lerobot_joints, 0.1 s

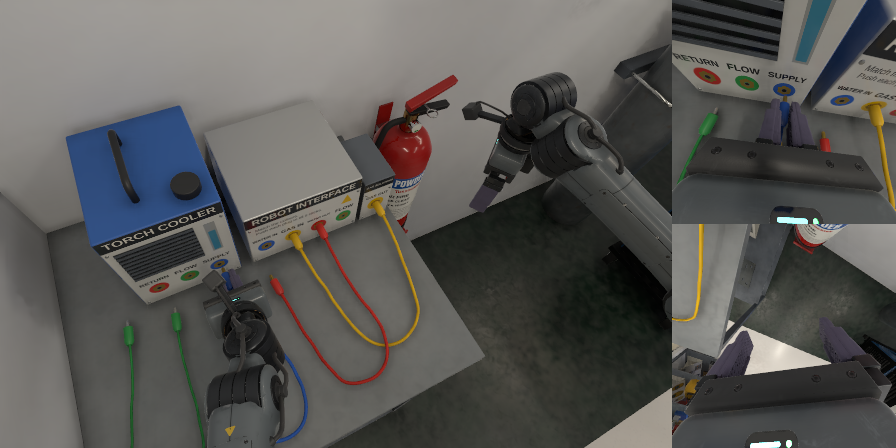R joints 39 -7 -13 70 15 -109 144, 616 -120 150, 1 3 -100, 59 -81 -2, 94. L joints 48 53 -79 77 0 -23 -96, 677 387 62, 83 0 -56, 0 -100 0, 14. Torso joints 549. Base. Camera 341 380 774, 44 -27 -86, -45 -89 6
{"right_j1.pos": 38.7, "right_j2.pos": -6.8, "right_j3.pos": -13.2, "right_j4.pos": 70.3, "right_j5.pos": 14.7, "right_j6.pos": -109.2, "right_j7.pos": 144.2, "right_grip.pos": 100, "left_j1.pos": 47.6, "left_j2.pos": 53.0, "left_j3.pos": -79.4, "left_j4.pos": 76.6, "left_j5.pos": -0.3, "left_j6.pos": -23.1, "left_j7.pos": -96.3, "left_grip.pos": 15, "t1.pos": 548.5, "forward.pos": 0.0, "left.pos": 0.0, "turn_left.pos": 0.0}

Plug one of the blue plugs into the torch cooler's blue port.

{"right_j1.pos": 38.7, "right_j2.pos": -6.8, "right_j3.pos": -13.2, "right_j4.pos": 70.3, "right_j5.pos": 14.7, "right_j6.pos": -109.2, "right_j7.pos": 144.2, "right_grip.pos": 100, "left_j1.pos": 47.6, "left_j2.pos": 53.1, "left_j3.pos": -79.4, "left_j4.pos": 76.6, "left_j5.pos": -0.3, "left_j6.pos": -23.2, "left_j7.pos": -96.3, "left_grip.pos": 0, "t1.pos": 548.5, "forward.pos": 0.0, "left.pos": 0.0, "turn_left.pos": 0.0}
